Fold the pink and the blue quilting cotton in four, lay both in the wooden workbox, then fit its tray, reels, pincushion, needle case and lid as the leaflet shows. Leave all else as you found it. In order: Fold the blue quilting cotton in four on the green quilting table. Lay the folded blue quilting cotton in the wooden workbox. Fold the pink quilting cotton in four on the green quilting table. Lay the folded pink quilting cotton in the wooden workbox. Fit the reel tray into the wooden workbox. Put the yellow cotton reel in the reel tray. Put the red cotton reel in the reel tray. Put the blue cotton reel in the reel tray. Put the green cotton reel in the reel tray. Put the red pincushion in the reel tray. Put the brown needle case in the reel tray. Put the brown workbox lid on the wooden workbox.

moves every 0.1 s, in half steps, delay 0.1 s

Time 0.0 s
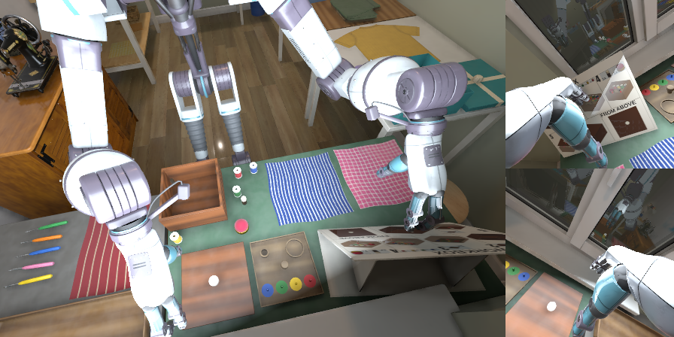C557 R452637264500600501519501402119t521486652i530630654m506630655e367637351 L579631310500600500482500598119t521513652i530370654m506370654e570634433

hold
B498502500
B492507500
B483515500
B474522500
B468527500
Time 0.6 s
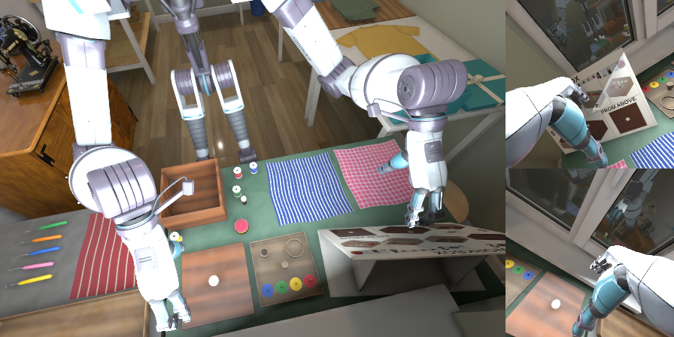C557 R454638269500600501519501402119t521486652i530630654m506630655e369637354 L581631314500600500482500598119t521513652i530370654m506370654e572634436

B463531500
B461534500
B460534499
B462533499
B465530500
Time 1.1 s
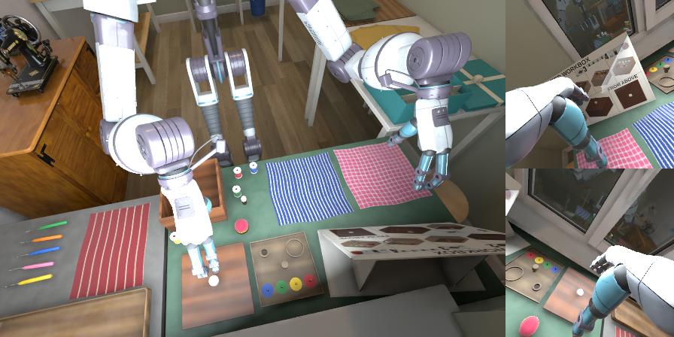C557 R467637292500600501519501402119t521486652i530630654m506630655e381637376 L595631338500600500482500598119t521513652i530370654m506370654e584634458

B471525500
B478519500
B486512500
hold
hold
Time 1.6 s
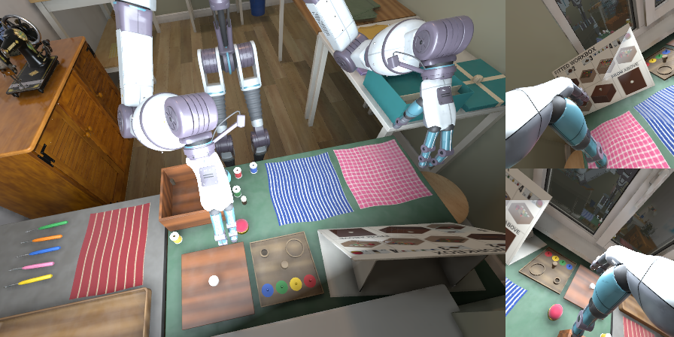C557 R476636307500600500519500402119t521486652i530630654m506630655e390637392 L603631352500600499482501598119t521513652i530370654m506370654e593634474

hold
Lm500501500 B499501500
Li497500500m500518500
Li494500500m500549485
Li493500499m502566457
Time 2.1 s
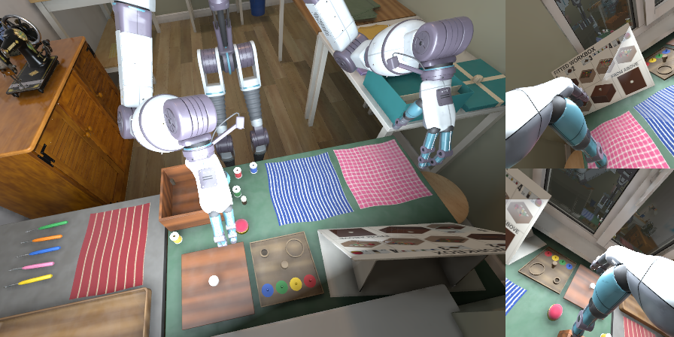C557 R475637306500600501519501402119t521486652i530630654m506630655e391637393 L603631352500600500482500598117t521514652i528371654m506382654e594634475

Li495500499m503553443
Lm503525457
hold
Lm500501494
hold
